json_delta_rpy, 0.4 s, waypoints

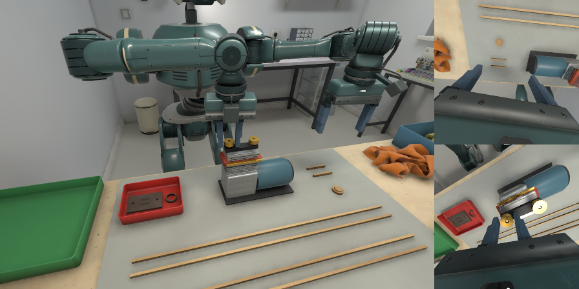R 452 23 994, -1 2 -100, 21 98 1, 31. L 479 318 1013, 0 0 -100, -14 -99 0, 100. Base. Camera 869 -106 1279, -81 19 -56, 23 97 0

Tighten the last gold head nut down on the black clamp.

{"right": {"position": {"x": 0.2, "y": 0.1, "z": 0.3}, "rotation": {"roll": 0.1, "pitch": -0.6, "yaw": 49.6}}, "left": {"position": {"x": 0.1, "y": -0.1, "z": 0.0}}, "base": {"forward": -0.1, "left": -0.1, "turn_left": 0.0}}
